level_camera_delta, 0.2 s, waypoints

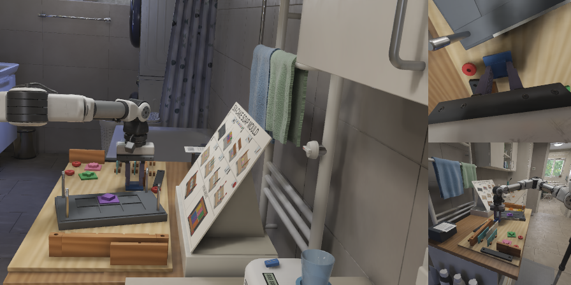R -211 504 1408, 0 100 0, -98 0 -19, 28. Camera 552, 2 25 97, 100 -7 0

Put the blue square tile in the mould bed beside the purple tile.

R501461496500499500472
